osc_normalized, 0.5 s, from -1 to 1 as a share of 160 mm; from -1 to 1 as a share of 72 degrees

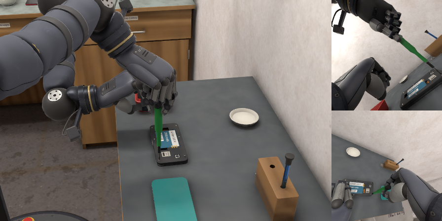R 440 -162 1022, 2 -1 -100, 97 -23 2, 1, tips 15 37 124, 16 62 125, 7 45 63, -10 43 56, -22 42 51. L 434 -48 961, 83 26 -49, -51 2 -86, 0, tips 21 -44 81, 17 -48 124, 6 -44 74, -10 -40 66, -23 -38 60. Base. Camera 509 -868 1489, -6 83 -56, 100 7 -1

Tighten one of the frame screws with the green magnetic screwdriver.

[0.001, 0.003, 0.013, -0.004, -0.005, -0.032, 1.00, 0.000, 0.000, 0.000, 0.000, 0.000, 0.000, 0.000, 0.000, 0.000, 0.000, 0.000, 0.000, 0.000, 0.000, 0.000, 0.000, 0.000, 0.000, 0.000, 0.000, 0.000, 1.00, 0.000, 0.000, 0.000, 0.000, 0.000, 0.000, 0.000, 0.000, 0.000, 0.000, 0.000, 0.000, 0.000, 0.000, 0.000, 0.000, 0.000, 0.000]
